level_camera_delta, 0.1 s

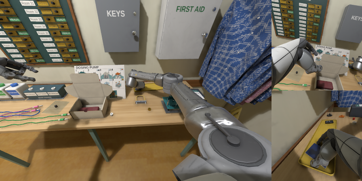R 36 539 793, -15 75 64, 98 3 19, 47, tips 11 7 134, 16 93 136, 7 47 80, -11 44 71. L -469 189 372, 58 67 47, 45 22 -87, 26, tips 14 -21 134, 16 -81 135, 7 -47 80, -11 -43 71. Base. Head -28 37. Camera 1359, 0 60 80, 100 0 0

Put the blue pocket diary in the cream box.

R502501499500500499493t501505500i500496500m500500500r500500499 L500500500500500500501t500500501i500500500m500500500r499500500
